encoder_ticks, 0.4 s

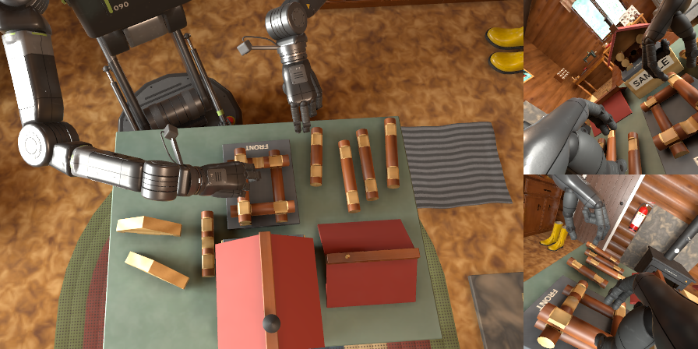R joints 65 19 -52 77 86 -64 -25, 549 34 895, -8 31 -95, 37 89 25, 42, tips 15 18 124, 24 75 125, 7 75 125, -10 40 66, -21 39 59. L joints 52 61 -48 129 34 -66 46, 495 219 931, 34 0 -94, -91 26 -33, 43, tips 15 -18 125, 23 -75 125, 6 -75 126, -10 -40 66, -21 -39 59. Torso joints 244. Base. Camera 890 -84 1850, -32 17 -93, 46 89 0
2787,2261,1458,2924,3024,1324,1769,42,15,18,124,24,75,125,7,75,125,-10,40,66,-21,39,59,2635,2745,1502,3520,2431,1298,2574,43,15,-18,125,23,-75,125,6,-75,126,-10,-40,66,-21,-39,59,244,0,0,2048

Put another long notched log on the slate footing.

2798,2262,1463,2928,3027,1313,1779,42,15,17,124,24,75,125,7,75,125,-10,40,66,-21,39,59,2636,2745,1502,3520,2431,1298,2574,43,15,-18,125,23,-75,125,6,-75,125,-10,-40,65,-21,-40,59,244,0,0,2048
